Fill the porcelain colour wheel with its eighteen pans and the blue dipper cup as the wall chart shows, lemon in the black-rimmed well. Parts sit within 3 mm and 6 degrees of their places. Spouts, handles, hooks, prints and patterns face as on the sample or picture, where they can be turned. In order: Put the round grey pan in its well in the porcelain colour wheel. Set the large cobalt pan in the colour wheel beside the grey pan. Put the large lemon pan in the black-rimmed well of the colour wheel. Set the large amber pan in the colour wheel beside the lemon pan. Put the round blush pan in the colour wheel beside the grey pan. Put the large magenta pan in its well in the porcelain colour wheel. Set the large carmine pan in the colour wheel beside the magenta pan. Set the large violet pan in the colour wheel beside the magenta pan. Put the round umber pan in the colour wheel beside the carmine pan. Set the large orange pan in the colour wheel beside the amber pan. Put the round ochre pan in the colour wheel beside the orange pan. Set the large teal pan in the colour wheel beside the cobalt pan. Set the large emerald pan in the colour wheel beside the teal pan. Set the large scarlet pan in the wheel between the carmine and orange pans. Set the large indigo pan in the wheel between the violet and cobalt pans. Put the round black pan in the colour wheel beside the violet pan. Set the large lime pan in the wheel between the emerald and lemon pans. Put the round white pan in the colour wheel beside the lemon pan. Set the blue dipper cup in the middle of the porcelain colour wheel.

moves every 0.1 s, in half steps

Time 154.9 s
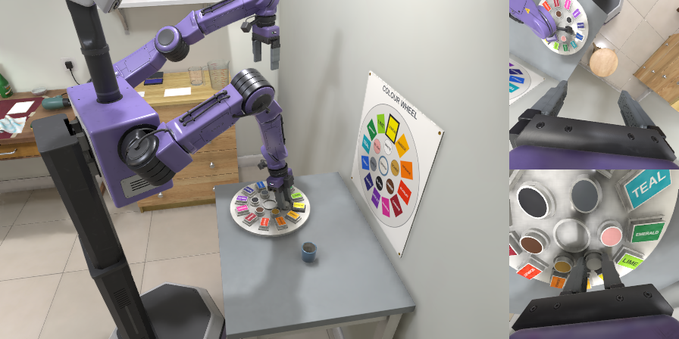C536 R524712481518598487561500580029e498588447 L509605545500600500445500584094e432583537

R500502500500500500511
hold
hold
hold
R500490500
R500474498
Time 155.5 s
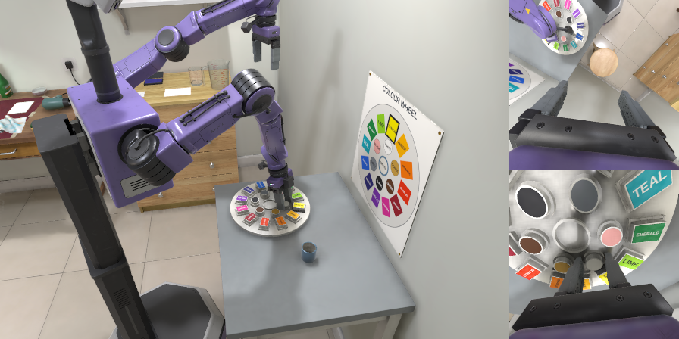C536 R524712481518598487561500580040e498588447 L510605545500600500445500584094e432583537

R503462479503500503500e497468468
R512462446503500505500
R523470411506500509523
R529480385508500510500
R535488371509500512500
